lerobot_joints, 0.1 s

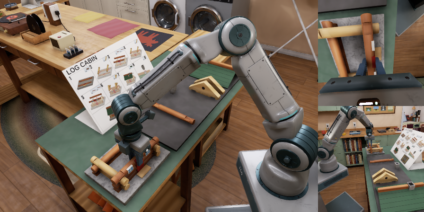R joints -134 -36 -124 102 -34 61 152, 554 -48 73, 0 0 -100, -77 64 0, 24. Torso joints 454. Camera 457 456 721, 1 -77 -64, -100 4 -6
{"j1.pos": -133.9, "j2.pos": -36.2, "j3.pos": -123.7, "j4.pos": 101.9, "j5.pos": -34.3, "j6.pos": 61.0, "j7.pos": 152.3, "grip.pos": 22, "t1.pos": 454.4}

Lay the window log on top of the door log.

{"j1.pos": -133.5, "j2.pos": -36.2, "j3.pos": -123.5, "j4.pos": 102.1, "j5.pos": -34.2, "j6.pos": 60.6, "j7.pos": 152.1, "grip.pos": 36, "t1.pos": 454.3}
